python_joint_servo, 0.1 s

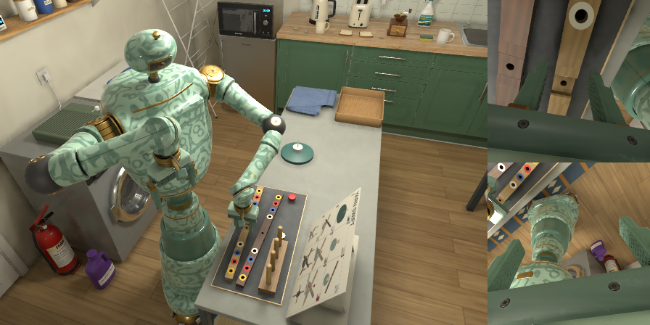R joints 120 48 -93 113 -109 123 -157, 371 -225 442, 0 0 -100, 0 -100 0, 110. L joints 70 15 -105 89 92 -83 41, 381 28 56, -1 1 -100, -89 -46 0, 46. Torso joints 466. Base. Camera 994 -567 1127, -54 54 -65, 72 69 -3
right.servo_j([2.087, 0.840, -1.630, 1.969, -1.906, 2.148, -2.738])
right.gripper.move(0.110)
left.servo_j([1.225, 0.270, -1.831, 1.551, 1.610, -1.448, 0.719])
left.gripper.move(0.046)
torso.move(0.466)
base.move(0.000, 0.000, 0.000)

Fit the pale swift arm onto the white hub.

left.servo_j([1.174, 0.243, -1.842, 1.478, 1.558, -1.410, 0.686])
